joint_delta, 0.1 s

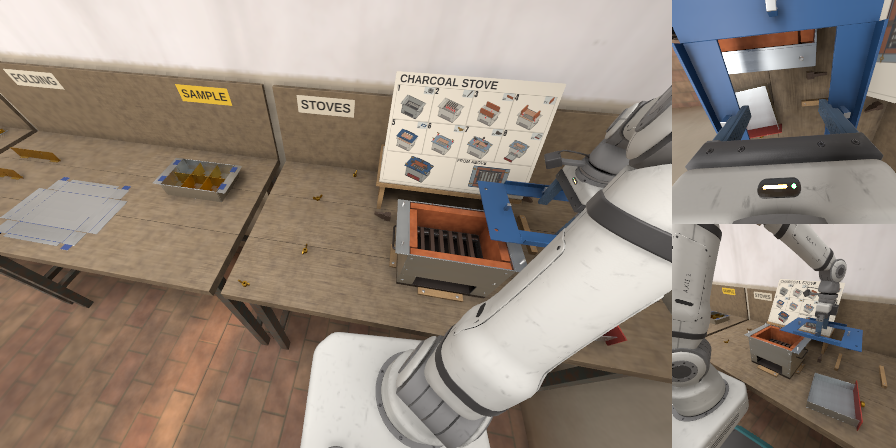R joints 40 15 105 0 60 55, 426 -307 222, 0 0 -100, 100 -9 0, 99. Torso joints 469. Base. Camera -1 157 674, 62 6 -78, 10 -100 0

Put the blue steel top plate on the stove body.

R455455559502488544511 B500500500
